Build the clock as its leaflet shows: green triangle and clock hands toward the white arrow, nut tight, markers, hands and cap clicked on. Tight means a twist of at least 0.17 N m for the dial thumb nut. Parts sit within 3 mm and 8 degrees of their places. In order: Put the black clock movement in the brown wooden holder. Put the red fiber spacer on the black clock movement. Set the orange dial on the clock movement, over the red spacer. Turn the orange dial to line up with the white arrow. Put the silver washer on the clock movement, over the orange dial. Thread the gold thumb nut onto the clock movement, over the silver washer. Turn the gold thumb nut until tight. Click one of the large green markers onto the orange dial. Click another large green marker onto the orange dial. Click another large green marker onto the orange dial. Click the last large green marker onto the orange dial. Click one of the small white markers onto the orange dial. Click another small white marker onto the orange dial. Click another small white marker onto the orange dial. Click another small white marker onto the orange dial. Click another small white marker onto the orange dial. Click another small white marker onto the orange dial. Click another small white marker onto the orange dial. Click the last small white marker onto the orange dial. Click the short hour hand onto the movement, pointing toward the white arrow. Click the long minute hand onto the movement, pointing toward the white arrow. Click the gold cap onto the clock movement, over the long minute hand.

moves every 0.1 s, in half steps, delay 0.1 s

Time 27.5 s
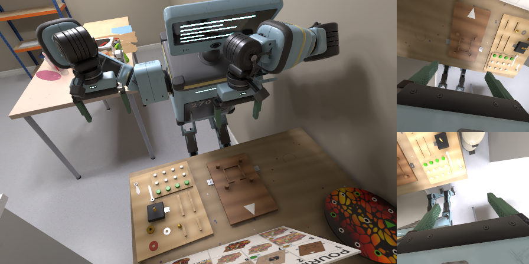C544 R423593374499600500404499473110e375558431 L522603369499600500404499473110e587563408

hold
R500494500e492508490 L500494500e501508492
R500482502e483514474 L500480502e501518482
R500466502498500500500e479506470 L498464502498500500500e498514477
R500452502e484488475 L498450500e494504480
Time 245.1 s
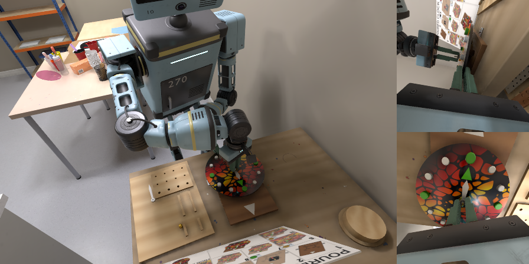C544 R521656364500600499421500438012e444600362 L510661386545500410500600500006e528668499

hold
hold
R500500500
R500502500500500500513
hold
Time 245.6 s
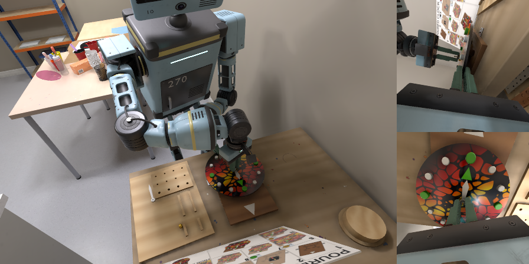C544 R521656364500600499421500438012e444600362 L510661386545501410500600501006e528668499

hold
hold
R500500500
R500488500
R498476499500504500500
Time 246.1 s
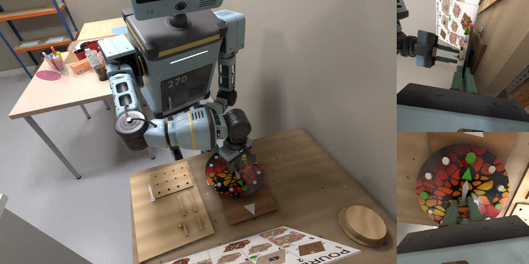C544 R521655364500600499421500438025e444600362 L510661386545501410500600501006e528668499

R487468496500522500500
R473470492500544500500
R458482485500570500500
R447494482502592501500
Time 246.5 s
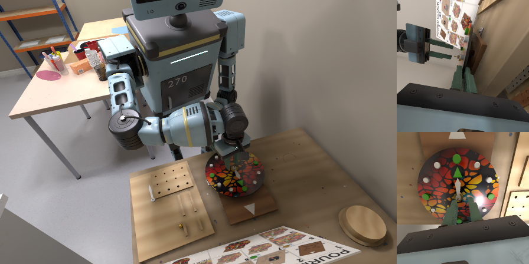C544 R517649363500600499409500458025e441597360 L510661386545501410500600501006e528668499

R441500480502602501500
R441500480500602500500
R443502483500602500500
R441502482500602500500
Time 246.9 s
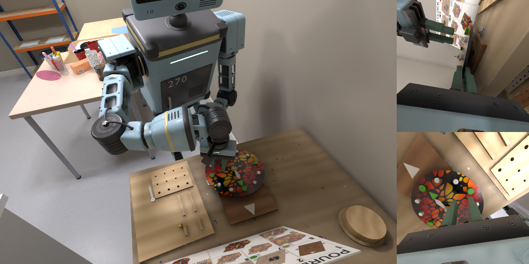C544 R504648358500600499405500531025e429598358 L510661386544501410500600501006e528668499

R441500480500602500500
R441500480500604500500
R441502480500604500500e441500501
R441500480500602500500
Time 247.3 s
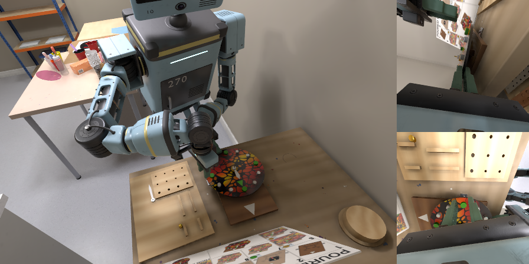C544 R491649354500600499454501589025e417600358 L510661386544501410500600501006e528668499

R443500481500602500500
R443500481500602500500
R441500480500602500500
R441500482500602500500
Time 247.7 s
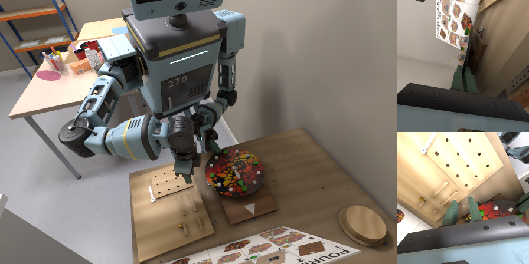C544 R479649350500600499528501596025e404601359 L510661386544501410500600501006e528668499

R441502480500604500500
R441500480500604500500
R441500480500602500500e447492515
R443500481500602500500e449490516
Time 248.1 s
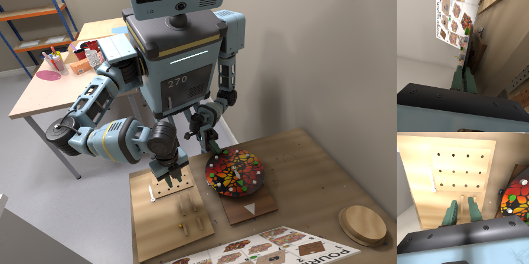C544 R466649346500600499587500548025e392601362 L510661386544501410500600501006e528668499

R443500481500602500500e451492518
R443502481502602501500
R445504481500602500500
R448508484500598500500
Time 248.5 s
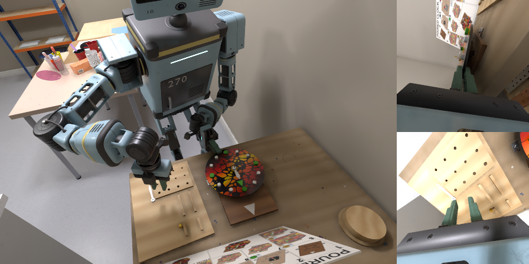C544 R453649342500600500597500474025e382599366 L510661386544501410500600501006e528668499

R458520487500576500500
R470534489500550500500
R483544495500526500500
R492544498
